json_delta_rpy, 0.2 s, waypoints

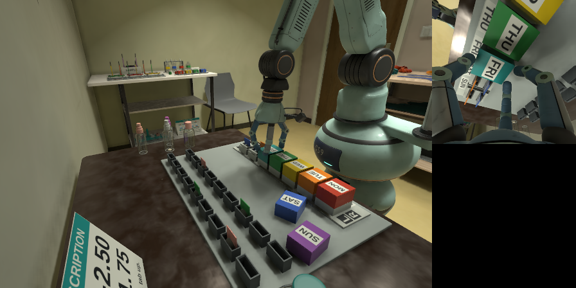R 334 60 81, 5 1 -100, 97 25 5, 58, tips 0 -61 147, 18 17 148, -18 18 148. Base. Camera 607 656 376, -17 -90 -40, -98 19 -3

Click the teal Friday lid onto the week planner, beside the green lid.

{"arm": {"position": {"x": 7.2, "y": 31.3, "z": 16.0}, "rotation": {"roll": -0.2, "pitch": 0.5, "yaw": 2.9}, "grip": 0.75, "thumb": {"thumb_x": 0.0, "thumb_y": -17.0, "thumb_z": -0.5}, "index": {"index_x": 31.6, "index_y": 13.7, "index_z": -2.0}, "middle": {"middle_x": -31.6, "middle_y": 13.7, "middle_z": -2.0}}}
